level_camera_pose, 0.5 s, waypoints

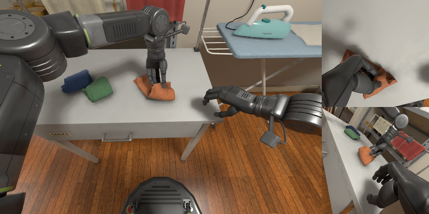R 182 374 255, -27 92 28, -65 -39 65, 40, tips 15 19 125, 21 74 125, 4 75 125, -13 75 122, -27 77 109. L 10 375 372, 16 73 -66, 16 -68 -71, 3, tips 15 -36 125, 21 -54 126, 4 -53 125, -13 -48 122, -27 -49 109. Base. Head 0 46. Camera 1252, 0 82 57, 100 0 0
R546594314473592528435461565040t500500500i500500500m500500500r500500500l500500500 L502594343516573434516432429003t500500500i500500500m500500500r500500500l500500500 B500500500 E500500

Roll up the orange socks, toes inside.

Rt500500499r500501500 L501597347525565428521424439000t505461480i498523490m501510495r500501500
